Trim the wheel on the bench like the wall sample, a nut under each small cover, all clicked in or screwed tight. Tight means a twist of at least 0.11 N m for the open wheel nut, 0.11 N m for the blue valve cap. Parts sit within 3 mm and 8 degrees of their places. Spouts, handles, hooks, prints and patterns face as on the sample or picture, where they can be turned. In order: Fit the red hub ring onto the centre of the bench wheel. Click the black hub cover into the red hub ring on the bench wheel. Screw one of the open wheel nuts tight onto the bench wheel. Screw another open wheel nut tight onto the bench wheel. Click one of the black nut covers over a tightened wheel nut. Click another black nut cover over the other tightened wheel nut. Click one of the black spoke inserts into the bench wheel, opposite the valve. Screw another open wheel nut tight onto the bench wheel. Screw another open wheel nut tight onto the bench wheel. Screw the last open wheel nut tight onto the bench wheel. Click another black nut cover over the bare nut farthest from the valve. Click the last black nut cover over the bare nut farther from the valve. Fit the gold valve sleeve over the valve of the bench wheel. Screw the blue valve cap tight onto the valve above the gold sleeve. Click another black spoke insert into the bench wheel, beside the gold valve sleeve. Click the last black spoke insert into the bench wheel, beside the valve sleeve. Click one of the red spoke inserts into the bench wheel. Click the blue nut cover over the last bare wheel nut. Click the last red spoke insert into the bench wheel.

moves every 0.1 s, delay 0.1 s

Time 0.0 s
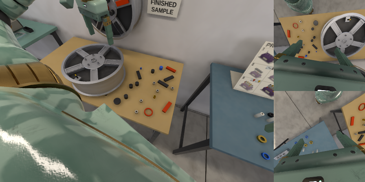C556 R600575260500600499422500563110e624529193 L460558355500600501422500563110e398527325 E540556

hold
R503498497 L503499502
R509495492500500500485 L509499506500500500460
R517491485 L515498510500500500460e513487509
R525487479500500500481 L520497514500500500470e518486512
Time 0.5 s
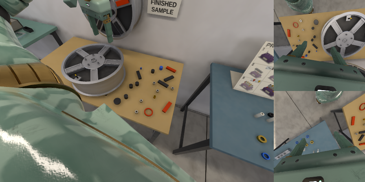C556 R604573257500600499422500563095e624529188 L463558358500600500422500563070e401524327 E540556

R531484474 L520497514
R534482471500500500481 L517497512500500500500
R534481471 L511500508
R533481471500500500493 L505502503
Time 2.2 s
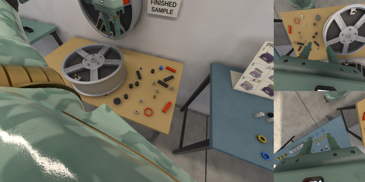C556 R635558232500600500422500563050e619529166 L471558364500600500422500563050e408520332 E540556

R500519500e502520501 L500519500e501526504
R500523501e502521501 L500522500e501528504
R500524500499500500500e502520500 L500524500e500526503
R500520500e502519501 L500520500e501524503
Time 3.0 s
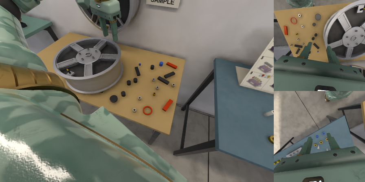C556 R632560228500600499422501563050e617530162 L468560360500600500422500563050e404526330 E540556

R500519499500500501500e502521500 L499519499499500501500e501523503
R500521499e502523500 L499521500e501525503
R500521500e502524501 L500521500500500500500e501527503
R500521500e502524500 L500521500e500528503
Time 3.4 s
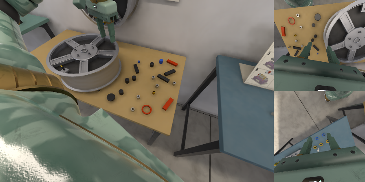C556 R629560225499600499422500563050e616531159 L465560357499600499422500563050e402528329 E540556

R499521500e502525500 L500521499e501528503
R499521499e502525500 L500521499e501528503
R500519499e502524500 L499519499e501527503
R499515499e503523501 L499515499e501526504
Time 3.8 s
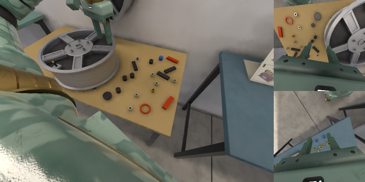C556 R626559222499600499422500563050e614532156 L463559353500600499422500563050e400530327 E540556

R499509499501500499500e501516501 L499509499e500518503
Re500507500 L499503499501500500500e499508501
Le499501500
R499500499
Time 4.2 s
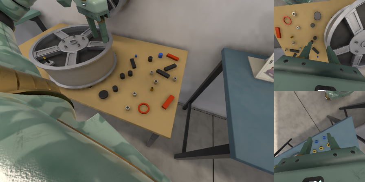C556 R625556219500600500422500563050e613530154 L461556351500600501422499563050e398529325 E540556

hold
hold
L500500500
B499504500
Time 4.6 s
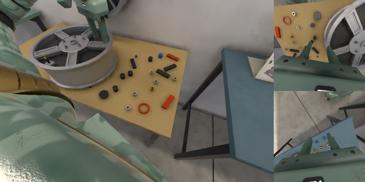C556 R624557219500600500422500563050e613530154 L461557351500600500422499563050e398529325 E540556

B496511501
B493519502
B491527503
B489534504
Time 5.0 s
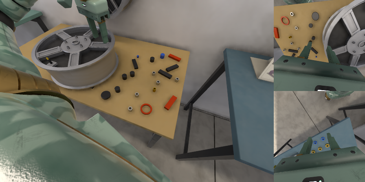C556 R624557220500600500422500563050e611530155 L461557351499600500422499563050e396529326 E540556

B487539504
B485543504
B484545505
B484546505
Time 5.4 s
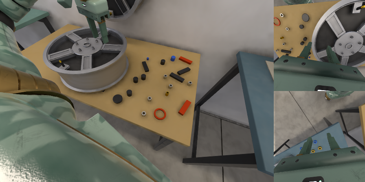C556 R624557219500600500422500563050e610530155 L461557351499600500422499563050e395529326 E540556

B485545505
B486543505
B487540504
B488535503
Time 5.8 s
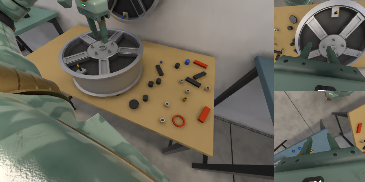C556 R625557219500600500422500563050e611530155 L461557351500600500422500563050e396529326 E540556

B490528503
B493520503
B496512501
hold
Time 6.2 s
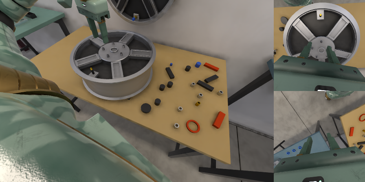C556 R625557219500600500422500563050e613530154 L461557351500600500422500563050e399529326 E540556

hold
hold
hold
hold
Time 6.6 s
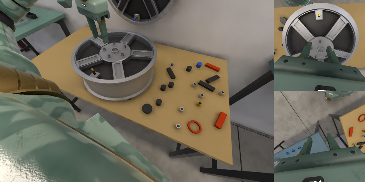C556 R624557220500600500422500563050e613530154 L461557351499600500422499563050e398529326 E540556

hold
hold
E497497
E482479
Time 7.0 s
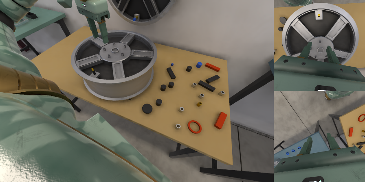C556 R625557220500600500422500563050e613530154 L461557351500600500422499563050e398529325 E540556

E458452
E438428
E433423
E448440
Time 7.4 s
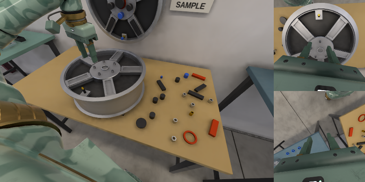C544 R625561239500600500412500548050e625535173 L440561339499600500412499548050e383533303 E530544

hold
hold
hold
hold
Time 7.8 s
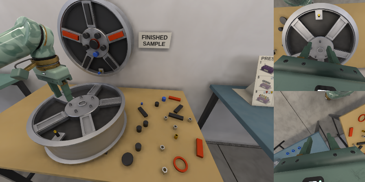C535 R622565254500600500407500536050e631538188 L426565329499600500407499536050e374537286 E522534

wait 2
L501500499
L508503497
L517506495500500500503
L529511492
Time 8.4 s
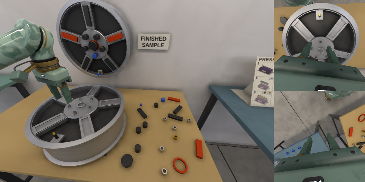C535 R622565255500600500407500536050e631538189 L428566328499600500407499535050e375537287 E521534

L539515489500500500503
L544516488
L547517487500500499503
L548518486
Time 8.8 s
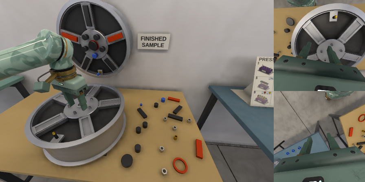C535 R622565255500600500407500536050e631538189 L445573324499600500406499535058e383534297 E521534

L548519486
L548519486
L548518487500500499505
L548518487
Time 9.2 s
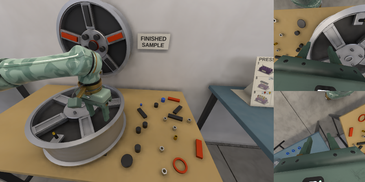C535 R622565255500600500407500536050e631538189 L467581318499600500407499536063e398533310 E521534

L548519487500500499503
L548520487
L548520486500500499503
L548519486
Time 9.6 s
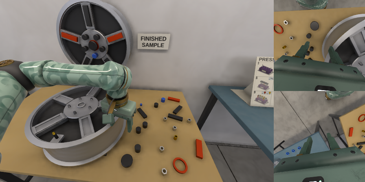C535 R622565255500600500407500536050e631538189 L488590312499600500407499536069e419535320 E521534

L547519487
L547519487
L548519487501500499505
L548519487e551515499
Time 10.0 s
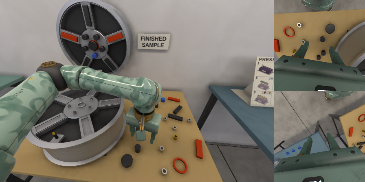C535 R622565255500600500407500536050e631538189 L509599307499600499407500536074e442539323 E521534

L548520487500500499503e549518496
L547520487e548517492
L546520488e546517489
L542520489e541517487
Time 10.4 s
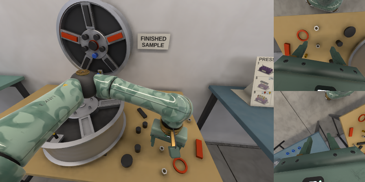C535 R622565255500600500407500536050e631538189 L530607301499600499407500536077e463546320 E521534

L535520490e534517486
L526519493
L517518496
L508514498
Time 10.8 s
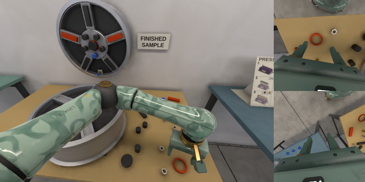C535 R622565255500600500407500536050e631538189 L544616297500600499407500536077e475553315 E521534

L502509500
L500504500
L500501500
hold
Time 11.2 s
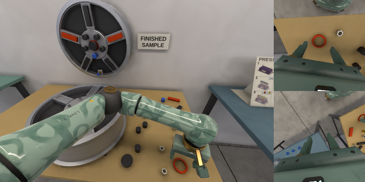C535 R622565255500600500407500536050e631538189 L545620297500600500407500536077e475555315 E521534

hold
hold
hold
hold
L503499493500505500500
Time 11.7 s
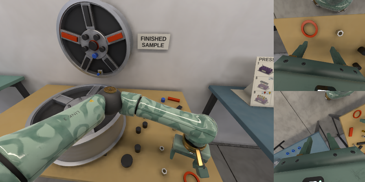C535 R622565255500600500407500536050e631538189 L545620297500600500407500536077e475555315 E521534

L507498486501510500500
L510498480501513500500
L512498477500514500500
L511498479500512500500
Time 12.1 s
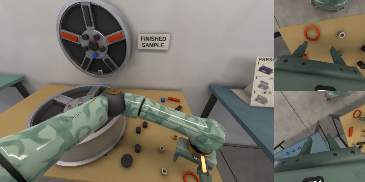C535 R622565255500600500407500536050e631538189 L549620291500600500413500550077e481555312 E521534

L509498482500508500500
L506500488500504500500
L503503494
hold
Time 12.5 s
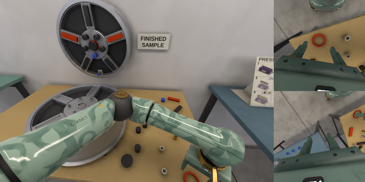C535 R622565255500600500407500536050e631538189 L553619284500600501419500559077e485556309 E521534

hold
hold
hold
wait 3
L499506500
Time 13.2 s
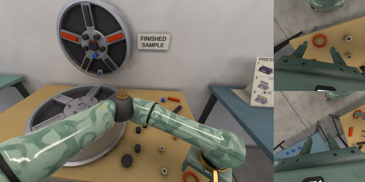C535 R622565255500600500407500536050e631538189 L553620284500600500419500558077e485556309 E521534

L499512500
L499516500
L499517499
L500515499
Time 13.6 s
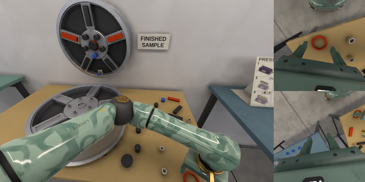C535 R622565255500600500407500536050e631538189 L552627284500600500419500558077e485560308 E521534

L500512500
L499508500
L499504499
L500501499
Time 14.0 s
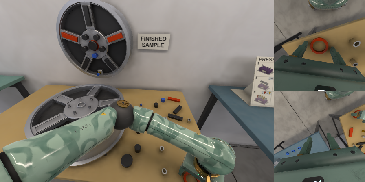C535 R622565255500600500407500536050e631538189 L552631284500600500419500558077e485563307 E521534

hold
hold
L500499500499500500460
L499500500499500500460
L499500500500500500460
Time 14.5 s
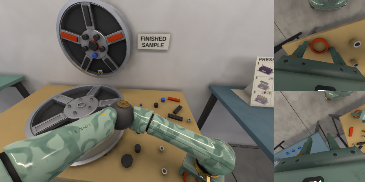C535 R622565255500600500407500536050e631538189 L553631284500600500419500558059e485563307 E521534

L500500500501500500490
L500500500500500500490
L500500499500500500490
hold
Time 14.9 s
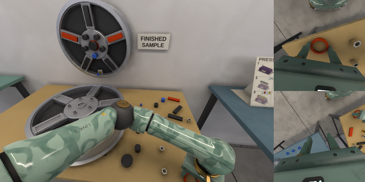C535 R622565255500600500407500536050e631538189 L553631284500600500419500559058e485563307 E521534

hold
L499500500
hold
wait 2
L500491500
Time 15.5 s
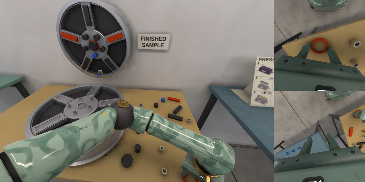C535 R622565255500600500407500536050e631538189 L552631284500600500419500559058e485563307 E521534

L498480501
L491470505
L481464510
L470465515500501500500e473479520
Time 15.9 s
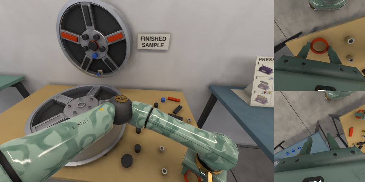C535 R622565255500600500407500536050e631538189 L550621286500600500419500559058e481555312 E521534

L462470519
L458474522499501501500
L456476523
L456477522500501501500
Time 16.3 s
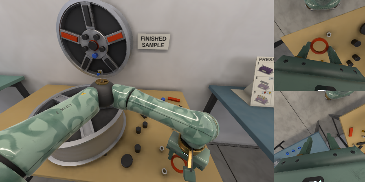C535 R622565255500600500407500536050e631538189 L533608294501600500420501560058e462546320 E521534

L456477522e453486510
L456477523500501501500
L455477523
L456477523
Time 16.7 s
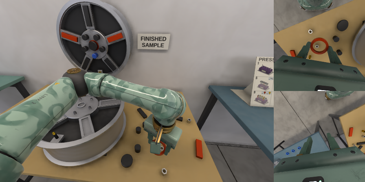C535 R622565255500600500407500536050e631538189 L514598304501600500421500561058e441540323 E521534

L456477522500501501500
L456477523e452491493
L456477523499501501500
L455479523499501501500
